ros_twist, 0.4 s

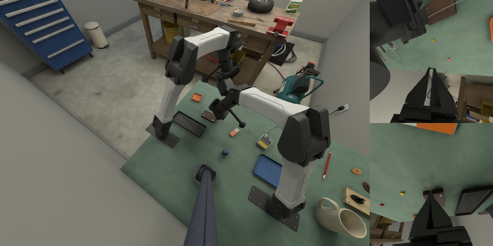R 310 86 23, 1 36 -93, -100 0 -1, 0. L 419 138 139, 2 -49 -87, 52 75 -40, 9. Camera -105 37 628, 41 28 -87, 56 -83 0

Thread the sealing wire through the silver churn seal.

right_twist: {linear: {x: -0.001, y: -0.012, z: 0.019}, angular: {x: 0.01, y: -0.05, z: 0.04}}
right_gripper: {position: 0.000}
left_twist: {linear: {x: 0.000, y: 0.000, z: 0.000}, angular: {x: 0.00, y: 0.00, z: 0.00}}
left_gripper: {position: 0.004}
